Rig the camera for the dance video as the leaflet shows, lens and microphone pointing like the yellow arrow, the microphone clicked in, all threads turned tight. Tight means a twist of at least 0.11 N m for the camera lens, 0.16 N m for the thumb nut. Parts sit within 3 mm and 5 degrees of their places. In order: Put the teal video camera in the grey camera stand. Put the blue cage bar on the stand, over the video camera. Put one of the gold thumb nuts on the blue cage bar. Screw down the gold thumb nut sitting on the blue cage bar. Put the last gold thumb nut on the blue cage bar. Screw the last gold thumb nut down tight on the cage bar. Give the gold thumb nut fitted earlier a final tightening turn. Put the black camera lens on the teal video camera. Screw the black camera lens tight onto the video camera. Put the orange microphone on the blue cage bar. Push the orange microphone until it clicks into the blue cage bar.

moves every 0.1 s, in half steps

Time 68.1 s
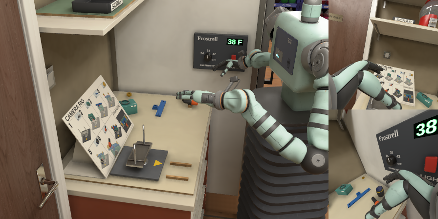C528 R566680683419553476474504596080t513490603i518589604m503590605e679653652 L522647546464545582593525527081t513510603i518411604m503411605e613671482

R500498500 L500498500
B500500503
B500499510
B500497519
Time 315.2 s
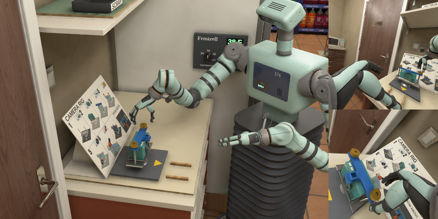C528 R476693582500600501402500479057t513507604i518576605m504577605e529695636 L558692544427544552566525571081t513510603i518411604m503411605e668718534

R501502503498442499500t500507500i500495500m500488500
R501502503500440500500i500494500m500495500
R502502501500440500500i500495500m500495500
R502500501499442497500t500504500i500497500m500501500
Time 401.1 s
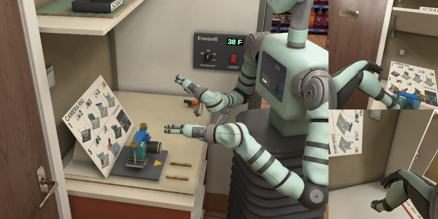C528 R518674632472534590435424509044t513511604i518568605m504568605e592695645 L511664519458545579590525535081t513510603i518411604m503411605e607687462

R521518600464540519500e543510473
R521524600462540518500e534510471
R521534597461540520500e528510463
R521542595462540521500e520510460
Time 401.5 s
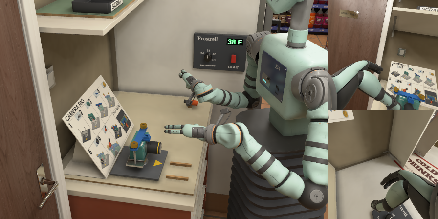C528 R523681653492557582455425548044t513511604i518568605m504568605e600698638 L511664519458545579590525535081t513510603i518411604m503411605e607687462

R519550593462540521500e510508459
R519560590461540520500e500508462
R519568585462538518500
R518574579464538519500
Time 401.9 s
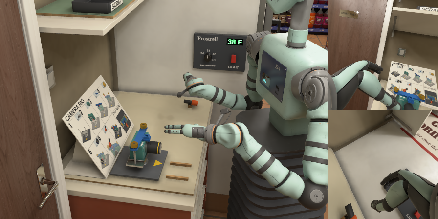C528 R527694673504577563485438577044t513511604i518568605m504568605e600699630 L511664519458545579590525535081t513510603i518411604m503411605e607687462

R517576568465536518500
R514572555469532516500
R510562544473526514500e479500494
R508550535480520512500
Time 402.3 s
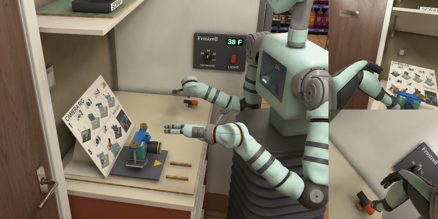C528 R530711685507591542512458590044t513511604i518568605m504568605e595700626 L511664519458545579590525535081t513510603i518411604m503411605e607687462

R507534523486514507500
R504522514491508505500
R503510505495504503500
hold
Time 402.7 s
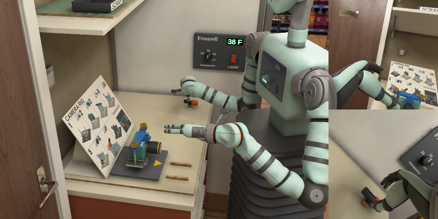C528 R531717688506594534520465592044t513511604i518568605m504568605e593699626 L511664519458545579590525535081t513510603i518411604m503411605e607687462

hold
hold
hold
R502512507499498507500
R504528514500498513500
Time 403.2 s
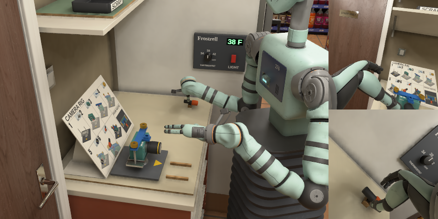C528 R531718689503594534520466592044t513511604i518568605m504568605e594700626 L511664519458545579590525535081t513510603i518411604m503411605e607687462

R507532514500498510500
R504528511
R502524510
R504520508499500502500
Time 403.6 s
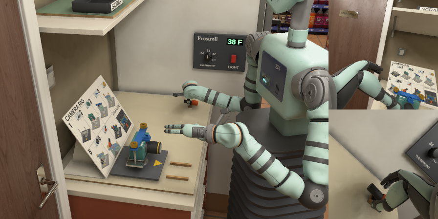C528 R532725692499594534521467592044t513511604i518568605m504568605e597699628 L511664519458545579590525535081t513510603i518411604m503411605e607687462

R502510504
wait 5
R501498498
hold
hold
R500496500t500503500i500497500m500497500
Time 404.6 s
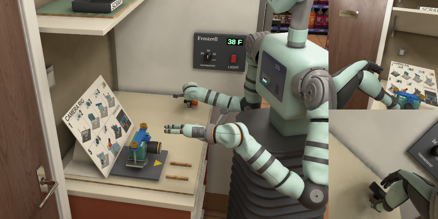C528 R532727692499594533521468592044t513511604i518568605m504568605e597699628 L511664519458545579590525535081t513510603i518411604m503411605e607687462

Rt500505500i500495500m500495500
Rm500495500
Rt500504500i500495500m500495500
Rt500504500i500496500m500495500
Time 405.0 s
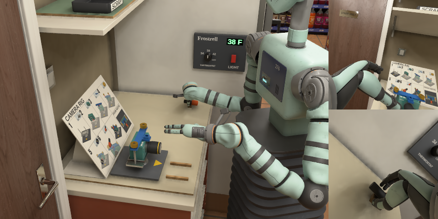C528 R531727692499594533521468592033t513516604i518562605m504562605e597699628 L511664519458545579590525535081t513510603i518411604m503411605e607687462

Rt500504500i500496500m500495500
Rt500504500i500496500m500495500
Rt500504500i500496500m500495500
Rt500504500i500496500m500495500
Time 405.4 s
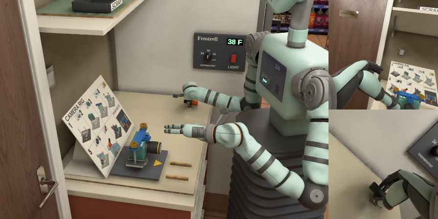C528 R531727692499594533521468592024t513520604i518557605m504556605e597699628 L511664519458545579590525535081t513510603i518411604m503411605e607687462

Rt500504500i500496500m500495500
Rt500504500i500496500m500494500
Rt500504500i500496500m500497500
Rt499500500i500496500m500500499
Rt500501500i500501500m500498499
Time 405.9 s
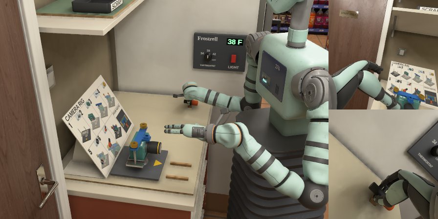C528 R532727692499594533521468592017t513523605i518553605m504553606e597699628 L511664519458545579590525535081t513510603i518411604m503411605e607687462

Rt501513496i500493497m500493497
Rt502525491i499486495m500489496
R501496498t503531486i499481492m500487495
R501486498
